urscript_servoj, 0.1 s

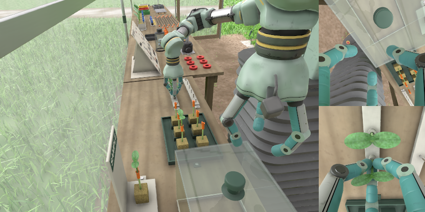R joints 70 57 -86 117 -137 100 60, 415 -282 47, 0 0 -100, -86 51 0, 1, tips 0 -8 147, 9 5 146, -6 3 147. L joints 137 68 -120 128 -105 111 20, 346 334 289, 0 0 -100, 100 1 0, 54, tips 0 35 147, 30 -18 147, -31 -17 147. Torso joints 397. Base. Camera 520 596 539, -3 -84 -54, -99 8 -7
servoj([1.2222, 0.9965, -1.5094, 2.0421, -2.3877, 1.7489, 1.0510]) # right
rq_move(254) # right
set_thumb([0.000, -0.008, 0.147]) # right
set_index([0.009, 0.005, 0.146]) # right
set_middle([-0.006, 0.003, 0.147]) # right
servoj([2.3946, 1.1872, -2.1004, 2.2284, -1.8322, 1.9446, 0.3449]) # left
rq_move(158) # left
set_thumb([0.000, 0.035, 0.147]) # left
set_index([0.030, -0.018, 0.147]) # left
set_middle([-0.031, -0.017, 0.147]) # left
set_torso([0.397])
set_base([0.000, 0.000, 0.0000])

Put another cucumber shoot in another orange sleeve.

servoj([1.2855, 1.0019, -1.5036, 2.0788, -2.3583, 1.8084, 1.0125]) # right
rq_move(255) # right
set_thumb([0.000, -0.005, 0.145]) # right
set_index([0.007, 0.004, 0.145]) # right
set_middle([-0.002, 0.001, 0.145]) # right
rq_move(157) # left
set_base([0.000, 0.000, 0.0001])
